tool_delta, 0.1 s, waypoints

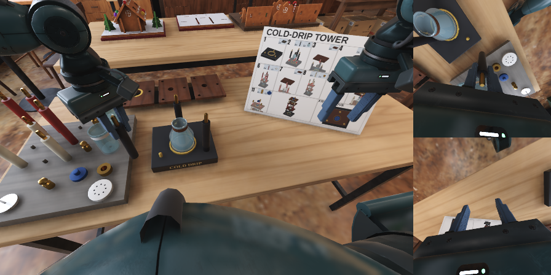R 297 251 283, 1 100 -1, -100 1 1, 58. L -200 281 267, -1 100 0, -62 -1 -78, 21. Base. Head -11 49. Camera 1174, 0 76 65, 100 0 0

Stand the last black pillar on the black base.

R501500500500500500500 L521443499501500501496 B500500500 E501499
